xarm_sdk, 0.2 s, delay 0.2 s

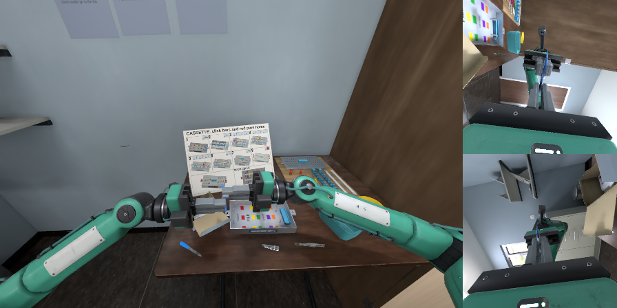R 456 -3 989, 0 100 0, 1 0 -100, 6. L 416 11 988, 2 -100 0, -2 0 100, 6. Base. Camera 144 -4 1296, 86 -3 -50, -4 -100 0
right.set_servo_cartesian([456.2, -2.7, 989.5, -90.2, -0.5, 0.2])
right.set_gripper_position(47)
left.set_servo_cartesian([416.3, 11.1, 988.1, 90.2, -1.0, 0.9])
left.set_gripper_position(44)
base.move(0.0, 0.0, 0.0)

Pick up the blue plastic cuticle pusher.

right.set_servo_cartesian([475.1, -3.1, 990.1, -89.7, -0.4, -0.2])
right.set_gripper_position(54)
left.set_servo_cartesian([414.5, 10.2, 986.3, 90.3, -0.8, 0.3])
left.set_gripper_position(58)
